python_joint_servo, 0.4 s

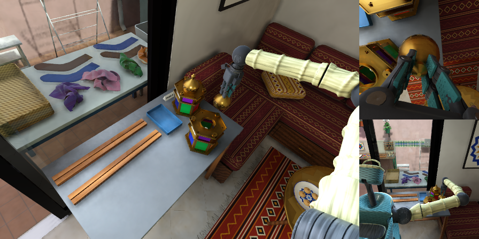R joints 139 75 28 93 -80 -76 31, 660 -688 252, 0 0 -100, -35 -94 0, 22. Torso joints 761. Base. Camera 278 83 948, 42 -48 -77, -63 -76 13
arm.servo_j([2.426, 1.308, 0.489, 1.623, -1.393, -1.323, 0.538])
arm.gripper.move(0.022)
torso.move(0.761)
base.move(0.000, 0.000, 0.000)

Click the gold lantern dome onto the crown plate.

arm.servo_j([2.544, 1.325, 0.489, 1.790, -1.408, -1.418, 0.689])
arm.gripper.move(0.000)
torso.move(0.762)
